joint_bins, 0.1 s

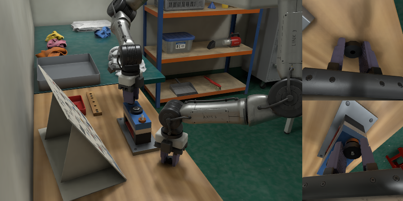R joints 44 32 -90 104 45 -77 -48, 360 -104 128, 0 0 -100, -81 -59 0, 29. L joints 10 27 -53 90 24 -75 85, 333 161 14, 0 0 -100, -60 80 0, 29. Torso joints 577. Base. Camera 746 820 633, -40 -79 -46, -89 45 2

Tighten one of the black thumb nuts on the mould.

121 128 137 128 125 123 166 54 128 128 128 128 128 128 128 54 127 128 128 128
